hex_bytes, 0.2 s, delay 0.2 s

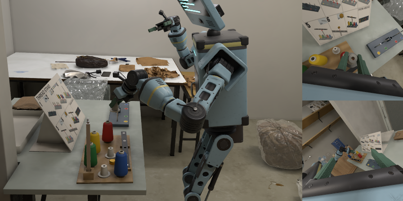R 50 214 1987, -52 13 -84, -74 41 53, 110. L -148 520 1406, -52 76 39, 61 1 79, 26. Base. Camera 724, 2 33 94, 100 -5 0

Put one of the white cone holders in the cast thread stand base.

8008008008008008000008E29EB90D7EB7F6820FFF800800800
